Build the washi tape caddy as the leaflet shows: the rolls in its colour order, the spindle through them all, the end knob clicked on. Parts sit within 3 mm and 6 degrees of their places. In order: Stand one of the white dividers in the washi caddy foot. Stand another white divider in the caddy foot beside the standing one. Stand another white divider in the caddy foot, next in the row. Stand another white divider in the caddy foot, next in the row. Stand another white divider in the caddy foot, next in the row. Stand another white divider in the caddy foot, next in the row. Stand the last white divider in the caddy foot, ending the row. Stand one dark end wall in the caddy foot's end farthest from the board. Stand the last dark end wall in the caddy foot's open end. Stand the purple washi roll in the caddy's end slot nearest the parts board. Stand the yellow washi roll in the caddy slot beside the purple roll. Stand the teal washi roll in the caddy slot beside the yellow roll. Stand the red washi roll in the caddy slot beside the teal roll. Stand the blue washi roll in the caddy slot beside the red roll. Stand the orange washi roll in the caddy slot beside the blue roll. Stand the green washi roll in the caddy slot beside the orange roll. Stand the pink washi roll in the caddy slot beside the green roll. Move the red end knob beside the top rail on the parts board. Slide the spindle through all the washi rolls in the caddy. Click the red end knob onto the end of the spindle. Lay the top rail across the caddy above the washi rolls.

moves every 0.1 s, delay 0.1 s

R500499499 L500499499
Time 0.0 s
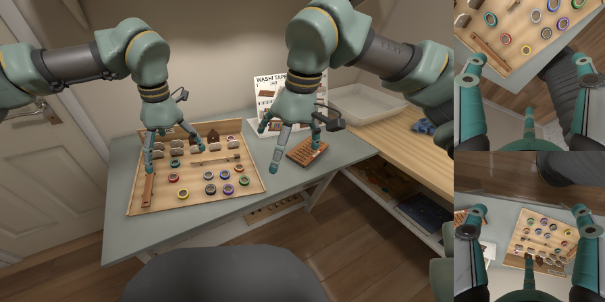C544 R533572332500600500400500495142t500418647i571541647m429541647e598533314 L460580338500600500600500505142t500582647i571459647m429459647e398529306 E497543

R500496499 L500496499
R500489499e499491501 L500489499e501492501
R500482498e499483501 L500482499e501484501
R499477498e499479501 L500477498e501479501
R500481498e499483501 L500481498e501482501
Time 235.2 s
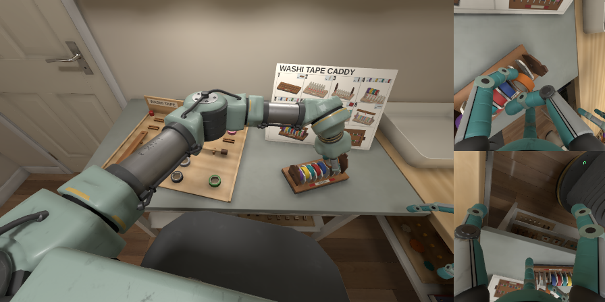C550 R627611277500600500402500520142t500418647i571541647m429541647e641551208 L587614341553583513581445521043t500472603i526485648m472487648e485561328 E512550

L504500500
L502501499500501499500
L498503499501501495500
L494505498503500490500e481525505
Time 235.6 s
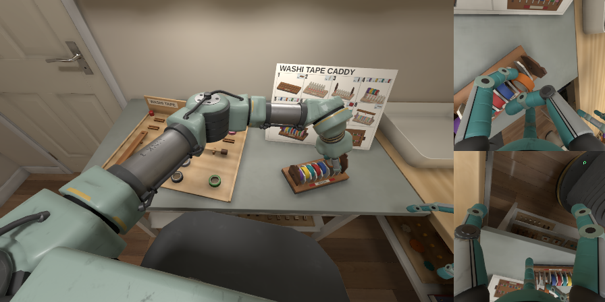C550 R627612277500600500402500520142t500418647i571541647m429541647e641551208 L589614341553583513581445521043t500472603i526485648m472487648e487561327 E512550

L490508497504500484500e469535508
L488509497505500481500
L490509497504500483500
L493508496504500487500
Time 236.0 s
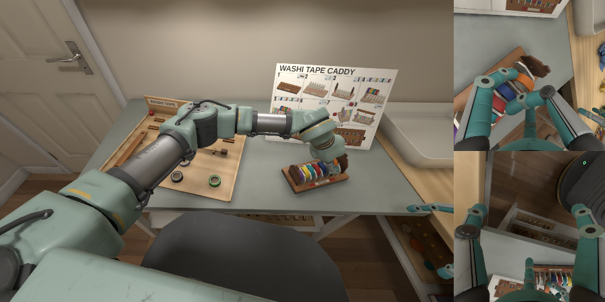C550 R627611277500600500402500520142t500418647i571541647m429541647e641551208 L587616341564575516573434519043t500472603i526485648m472487648e478570330 E512550

L495507497503500490500
L496507497502500492500
hold
hold
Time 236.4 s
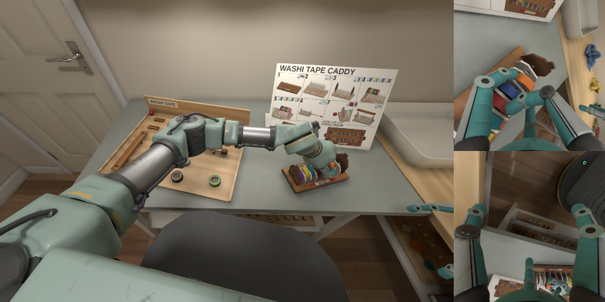C550 R627611277500600500402500520142t500418647i571541647m429541647e641551208 L586619340573565519563424516043t500472603i526485648m472487648e472579330 E512550

hold
hold
hold
hold
Li503498500m497498500
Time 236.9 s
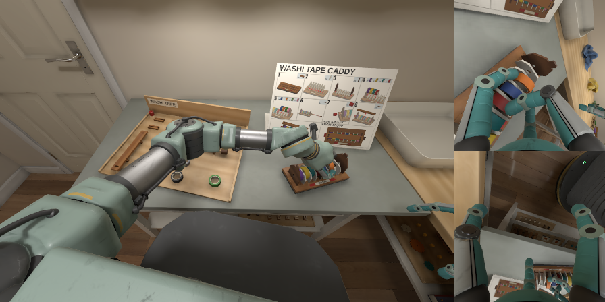C550 R627611277500600500402500520142t500418647i571541647m429541647e642551208 L586620340575564519562423516043t500472602i526485648m472487648e471581329 E512550

Lt500500499
hold
Li503498500m497498500
Li503499500m498498500
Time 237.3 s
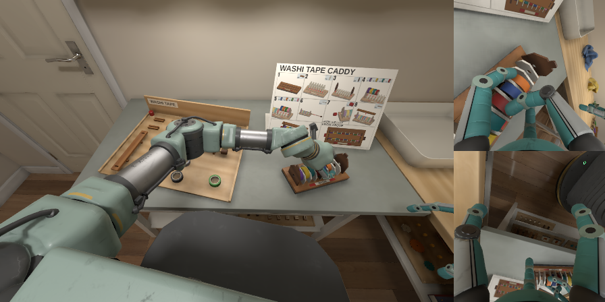C550 R627611277500600500402500520142t500418647i571541647m429541647e642551208 L586620340575564519562423516047t500472602i528483648m469485648e471581329 E512550

Lt500500501m499497500
Li502499499m499497499
Li502499499
Lt500500499i502499499m498498499
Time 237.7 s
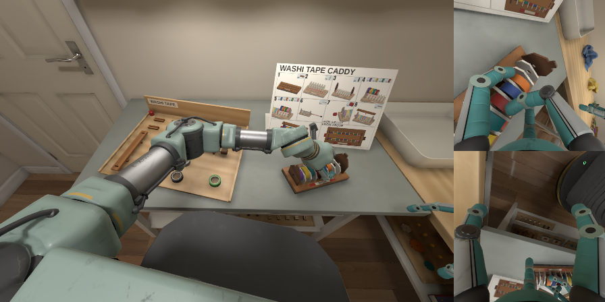C550 R627611277500600500402500520142t500418647i571541647m429541647e642551208 L586620340575564519562423516051t500472602i531482647m468482647e471581329 E512550

Li503498500m497498500
Li503498500
hold
Lt500500501i502499500
hold
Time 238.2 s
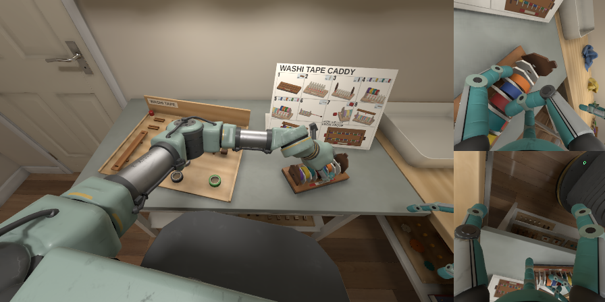C550 R627611277500600500402500520142t500418647i571541647m429541647e642551208 L586620340575564519562423516056t500472601i534480647m465480647e471581329 E512550

L499489499
L499473499t500500499
L494457499500500502500
L485448499498499506500
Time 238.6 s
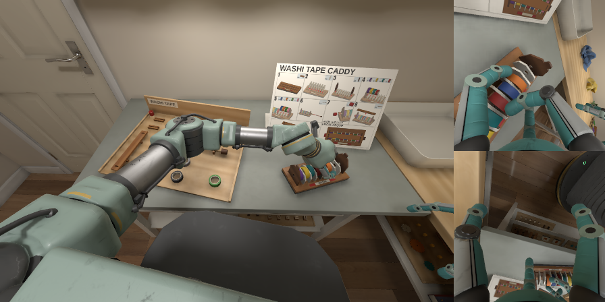C550 R627611277500600500402500520142t500418647i571541647m429541647e642551208 L586615340575564519562423516057t500472602i535479647m465480647e471579330 E512550

L470454497495498513500t500500501
L454470495492497520500
L441487494489497527500
L432498494488496531500
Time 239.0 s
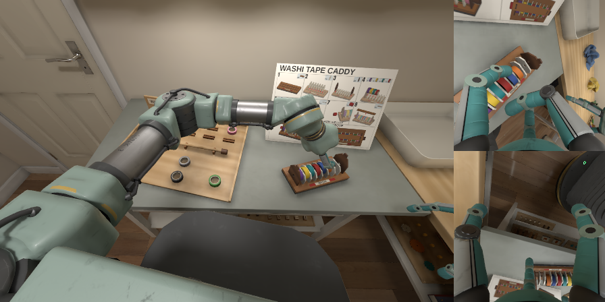C550 R627611277500600500402500520142t500418647i571541647m429541647e641551208 L576603339564575517572433521057t500472602i535479647m465480647e468564334 E512550

L428503493487496533500t500500499
L427505493487496534500
L427506493486496534500
L427507494486496534500t500500501
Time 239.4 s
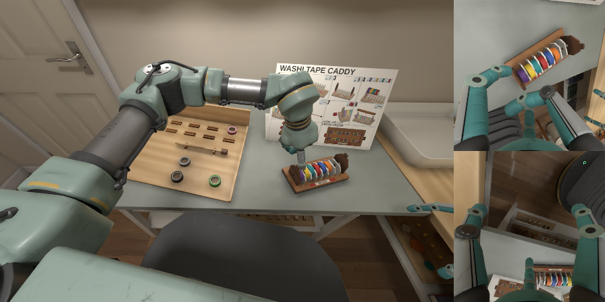C550 R627611277500600500402500520142t500418647i571541647m429541647e642551208 L553605337534594507588465532057t500472601i535479647m465480647e463550336 E512550

L427507494486495534500
L427508494487495534500
L427508494487495534500
L427508494487495535500t500500499
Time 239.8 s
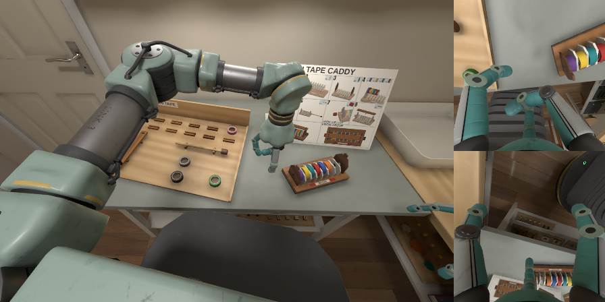C550 R627611277500600500402500520142t500418647i571541647m429541647e642551208 L529608335498600494592504539057t500472602i535479647m465480647e460540336 E512550

L428508495487495534500
L430509494487496533500
L434514495488496531500t500500501
L441524495489496528500
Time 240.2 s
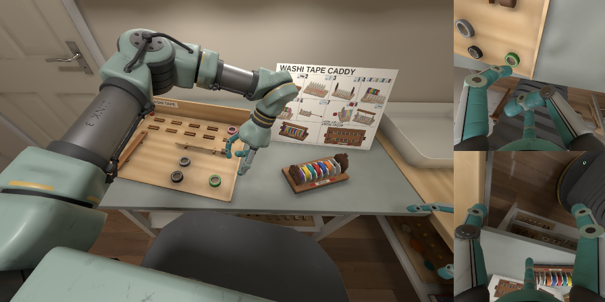C550 R627611277500600500402500520142t500418647i571541647m429541647e642551208 L506611333464591479582542540057t500472601i535479647m465480647e460536335 E512550

L455534496492497521500
L472544497
L487540498498500506500t500500499
L495527499
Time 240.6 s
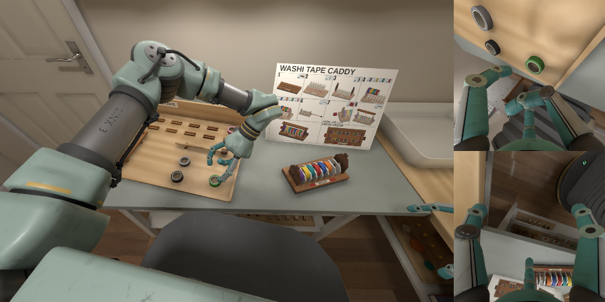C550 R627611277500600500402500520142t500418647i571541647m429541647e642551208 L492621331446579470569562538057t500472603i535479647m465480647e462541336 E512550

hold
Lt500500501
Lt500500501
L498500499
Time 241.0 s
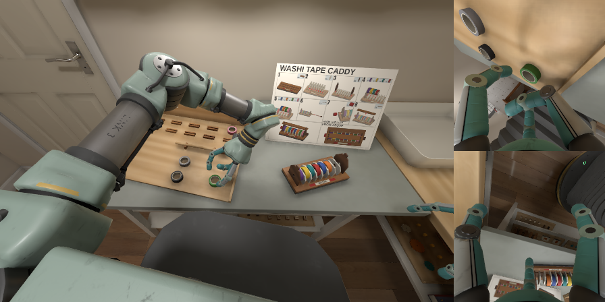C550 R627611277500600500402500520142t500418647i571541647m429541647e642551208 L491626331445578470568563537057t500471602i535479647m465480647e463546336 E512550

L499501499
L499507499t500500499
L500514499
L499518499
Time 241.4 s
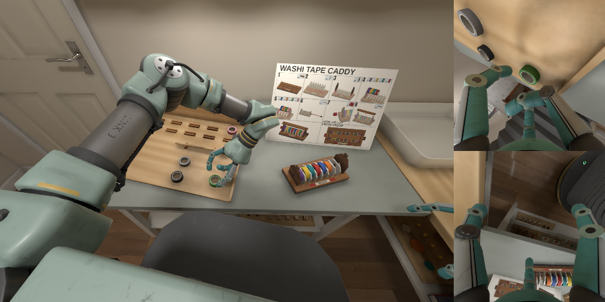C550 R627611277500600500402500520142t500418647i571541647m429541647e642551208 L491628331445578470568563537057t500471602i535479647m465480647e463546336 E512550

L499518499t500500501
L499512498t500500501
hold
L499501499
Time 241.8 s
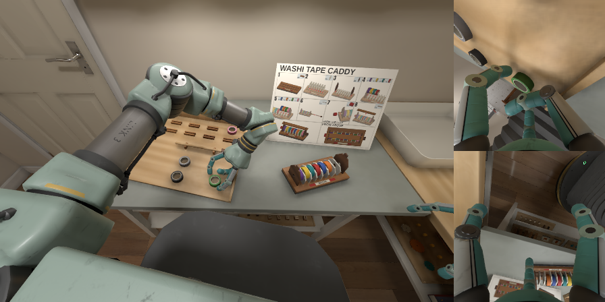C550 R627611277500600500402500520142t500418647i571541647m429541647e642551208 L491633331445578470568563537057t500471603i535479647m465480647e464551336 E512550

Lt500500499
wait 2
Li497502500m503501500
hold
Lt500500501
Li497502500m503502500
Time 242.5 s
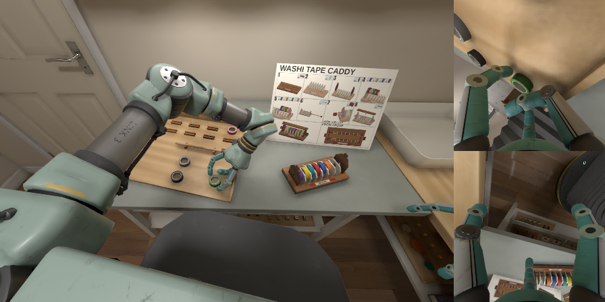C550 R627611277500600500402500520142t500418647i571541647m429541647e642551208 L491633331445578470568563537055t500471602i534480647m466480647e464551336 E512550

Lt500500499m503502500
Lt500500499i497502500m503502500
Lm503502500
Lt500500501i497502500m503502500
Lm503502500
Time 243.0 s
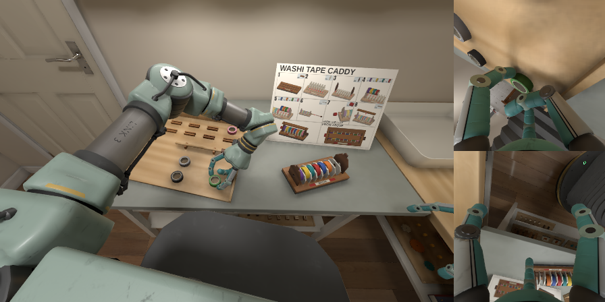C550 R627611277500600500402500520142t500418647i571541647m429541647e642551208 L491633331445578470568563537048t500471602i529483647m471483647e464551336 E512550

Li497502500m503502500
Li497502500m503502500
Lt500500499m503502500
Li497501500m504502499
Li496501500m505502499
Lt500500501
L499498499i495501499
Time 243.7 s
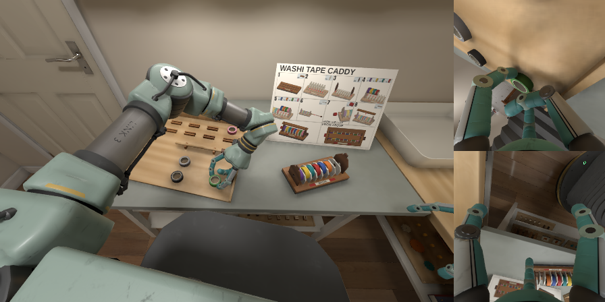C550 R627611277500600500402500520142t500418647i571541647m429541647e642551208 L491633331445578470568563537045t500471601i527484647m473485647e465551336 E512550

Li494501499m505502499
hold
Lt500500499
L499498499m506501498
hold
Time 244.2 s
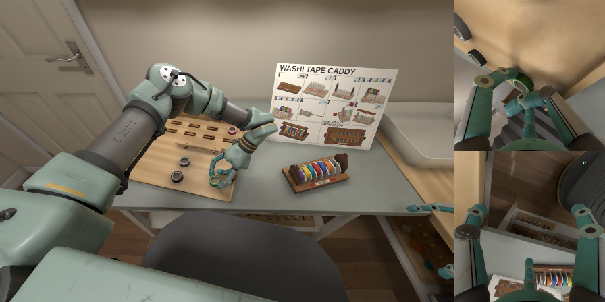C550 R627611277500600500402500520142t500418647i571541647m429541647e642551208 L491633331445578470568563537044t500471602i527485648m473485647e465551336 E512550

hold
hold
hold
hold
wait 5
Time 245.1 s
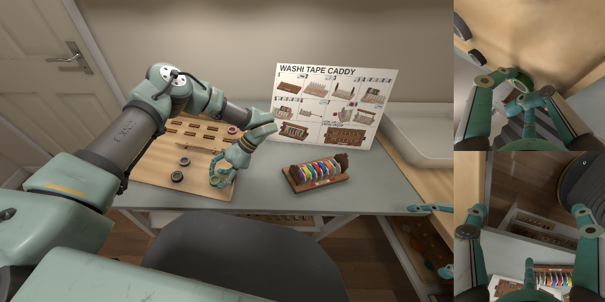C550 R627611277500600500402500520142t500418647i571541647m429541647e642551208 L491633331445578470568563537044t500471602i527485648m474486647e464551336 E512550

hold
L500486500500500499500
L504474502501500498500
L518467511503501493500
L534469519505502487500
L548474527507503482500
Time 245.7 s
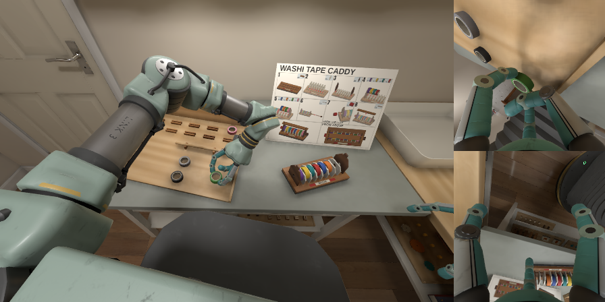C550 R627611277500600500402500520142t500418647i571541647m429541647e642551208 L493627332447579471570561538044t500471602i527485648m474486647e464546336 E512550

L556479530508503480500
L559483531509503478500
L561485529509503477500
L562486525509504477500
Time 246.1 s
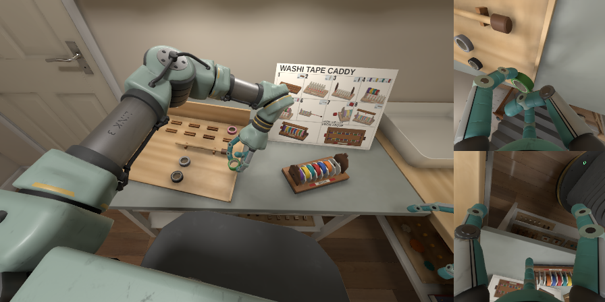C550 R627611277500600500402500520142t500418647i571541647m429541647e642551208 L510620342463591479581542540044t500471602i527485648m474486647e469542334 E512550

L563486520510504477500
L564487514510504477500
L564487510510504476500e517511496
L565487506510504476500e515512495
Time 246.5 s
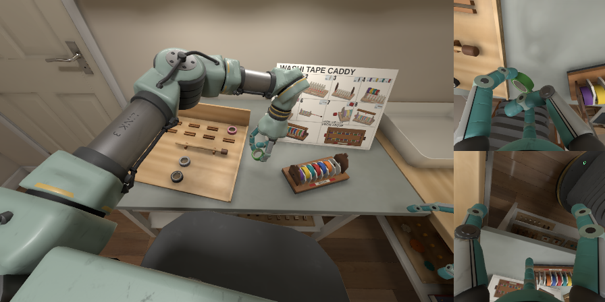C550 R627611277500600500402500520142t500418647i571541647m429541647e642551208 L531617350486599490591517539044t500471602i527485648m474486647e474543333 E512550

L565486502510504476500e515514495
L566487496509503476500
L566486492509503476500
L566487485509503476500
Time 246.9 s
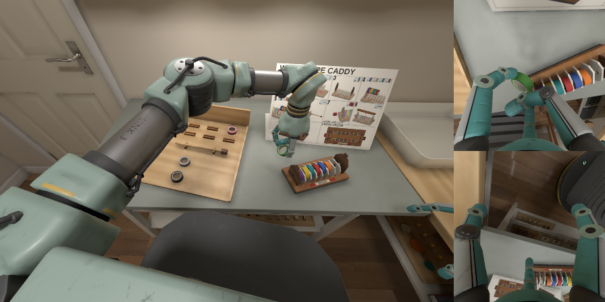C550 R627611277500600500402500520142t500418647i571541647m429541647e642551208 L553613352511599500593489535044t500471602i527485648m474486647e479546331 E512550

L566487481509504476500
L566488477509504477500
L563490477509504478500
L555499479508503480500
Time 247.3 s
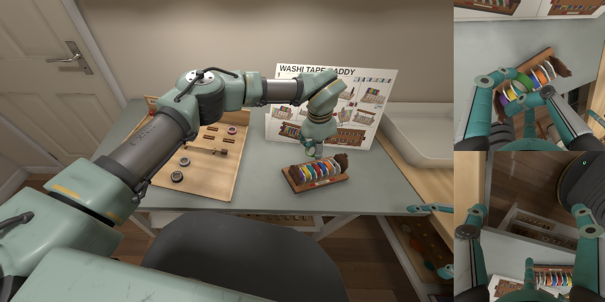C550 R627611277500600500402500520142t500418647i571541647m429541647e641551208 L576609348536593509588463529044t500471602i527485648m474486647e485551329 E512550

L543507483507502484500
L526509489504501489500
hold
hold
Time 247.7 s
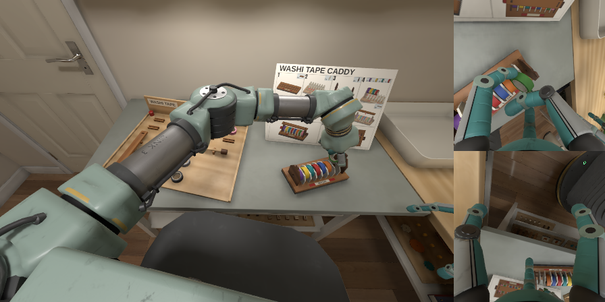C550 R627611277500600500402500520142t500418647i571541647m429541647e641551208 L592610342553584515581445523044t500471602i527485648m474486647e490557326 E512550

hold
L499498499
hold
hold
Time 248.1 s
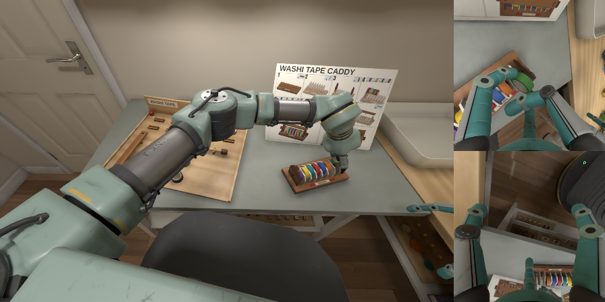C550 R627611277500600500402500520142t500418647i571541647m429541647e641551208 L593611342555582515579443523044t500471602i527485648m474486647e490559326 E512550

hold
hold
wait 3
L498498499
hold
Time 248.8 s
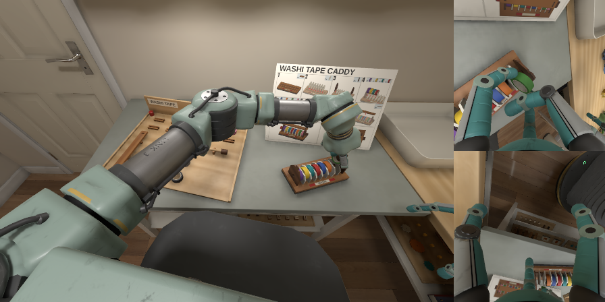C550 R627611277500600500402500520142t500418647i571541647m429541647e641551208 L593611342554583515579444523044t500471602i527485648m474486647e490559326 E512550

hold
L498504499501500501500
L499509499501499501500
L499509499501499501500
hold
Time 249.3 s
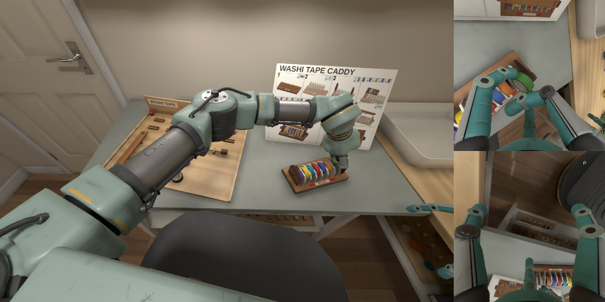C550 R627611277500600500402500520142t500418647i571541647m429541647e641551208 L593612342554583515580444523044t500471602i527485648m474486647e491559325 E512550

hold
hold
hold
L502499498
L504499499
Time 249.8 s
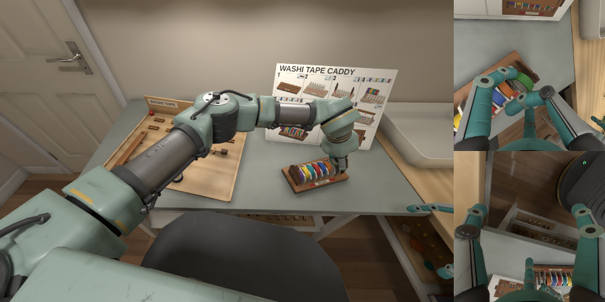C550 R627611277500600500402500520142t500418647i571541647m429541647e641551208 L593613342553583516580444523044t500471602i527485648m474486647e491560325 E512550

L504500499
L501501499501500499500
L497503499502500495500
L493505498503500490500
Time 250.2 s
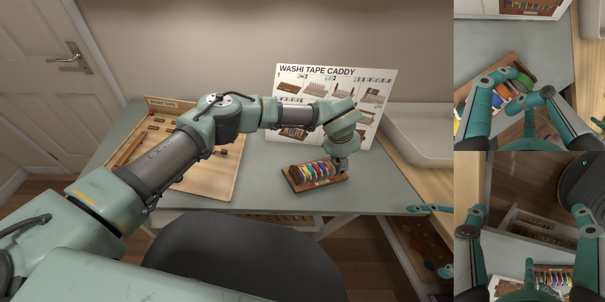C550 R627611277500600500402500520142t500418647i571541647m429541647e641551208 L594614342553583516580444523044t500471602i527485648m474486647e493560324 E512550

L490508498504500485500
L489509497505500481500
L490509496505500483500
L493508496503500487500
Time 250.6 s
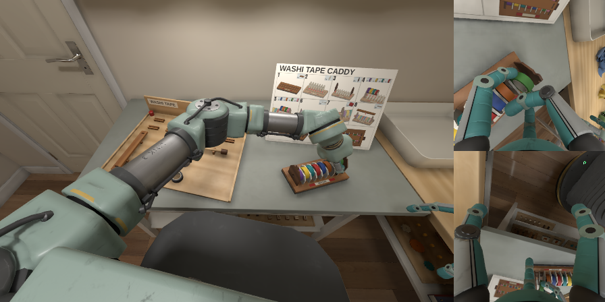C550 R627611277500600500402500520142t500418647i571541647m429541647e641551208 L593616342564574520572433520044t500471602i527485648m474486647e484567328 E512550

L495508496502501491500
L496507497502501493500
L496505498501500495500
hold
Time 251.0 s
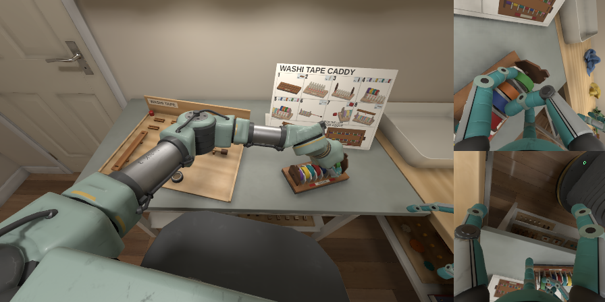C550 R627611277500600500402500520142t500418647i571541647m429541647e641551208 L591619341573565522563424518044t500471602i527485648m474486647e478575329 E512550

hold
hold
hold
hold
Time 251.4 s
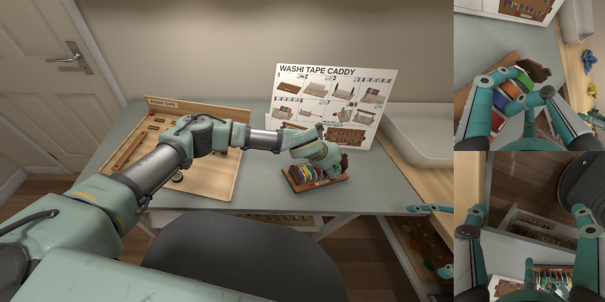C550 R627611277500600500402500520142t500418647i571541647m429541647e642551208 L591620341574563522561423518044t500471601i527485648m474486647e477577328 E512550

hold
hold
L499499500
hold
Lt500501500
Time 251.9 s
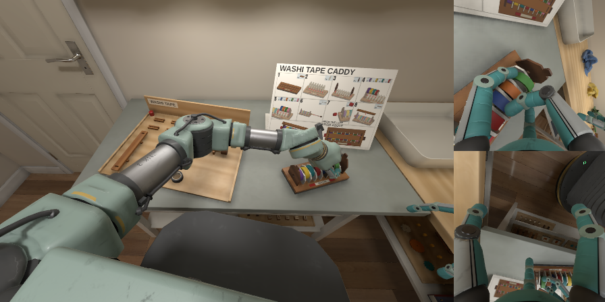C550 R627611277500600500402500520142t500418647i571541647m429541647e642551208 L591620341574563522561423518044t500471601i527485648m474486647e477577328 E512550

hold
Lt500501502
L499499499t500500502
Li495500499
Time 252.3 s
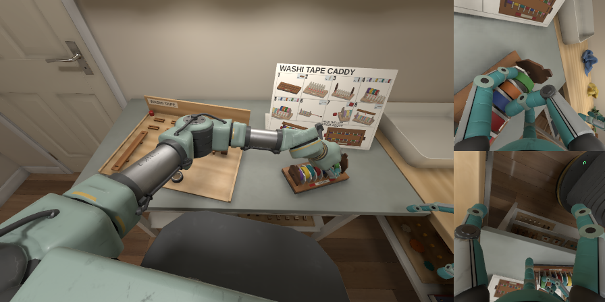C550 R627611277500600500402500520142t500418647i571541647m429541647e642551208 L591620341574563522561423518043t500472602i527485648m474486647e477577328 E512550

Lt500499501i503498500m497498500
Lt500499499m498499500
Lt500500498m498499499
Li503498500m497499500
Lt500500501i503498500m497498500
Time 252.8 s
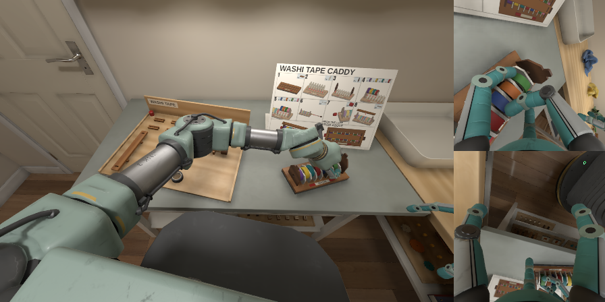C550 R627611277500600500402500520142t500418647i571541647m429541647e642551208 L591620341574563522561423518047t500471601i530483648m472485647e477577328 E512550

Lt500500503i503498500m496498500
Li503498500m496498500
Li503498500m496498500
Lt500501500m496498500
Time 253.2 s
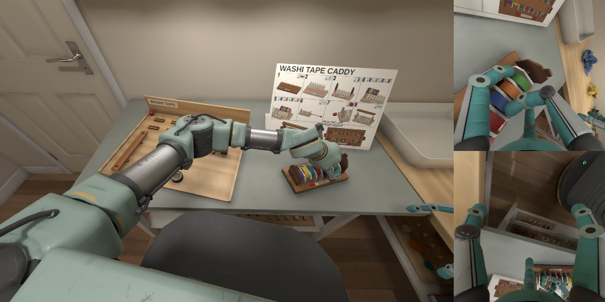C550 R627611277500600500402500520142t500418647i571541647m429541647e642551208 L591620341574563522561423518052t500472602i533481648m468483646e477577328 E512550

hold
hold
Lt500500501
Lt500499502
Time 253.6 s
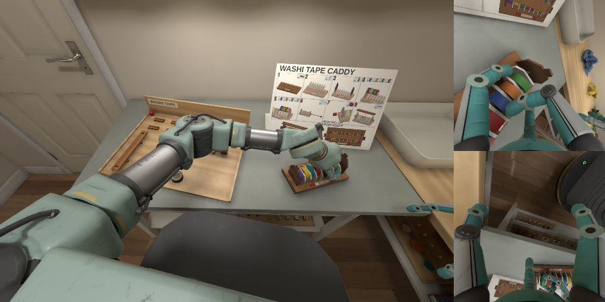C550 R627611277500600500402500520142t500418647i571541647m429541647e642551208 L591620341574563522561423518056t500473601i535480648m465481646e477577328 E512550

Lt500498501
L499496499t500498500
L499482499t500499498
L497467500501501500500t500500499
L488462506503504505500t500501500m500499500
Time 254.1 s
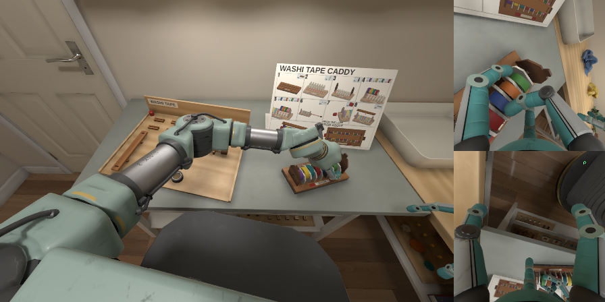C550 R627611277500600500402500520142t500418647i571541647m429541647e642551208 L591619341574564522561423518057t500471601i535480648m464481646e477576329 E512550

L476470512506508512500t500501502i500499499
L463484520508513519500i501499499
L453495526510517524500
L445503531511520529500t500500499
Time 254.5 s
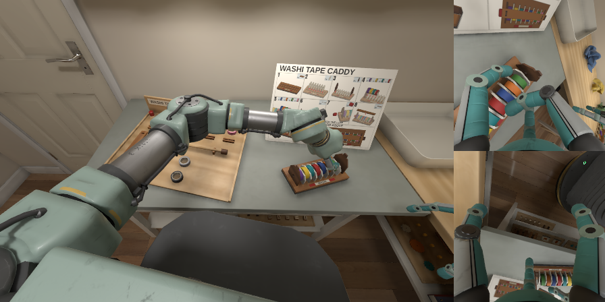C550 R627611277500600500402500520142t500418647i571541647m429541647e641551208 L585610344569569520569429509057t500472602i535480647m465480646e474564332 E512550

L441506534513522531500
L438508535513522533500
L437508535514523534500t500500501
L436509535514523534500
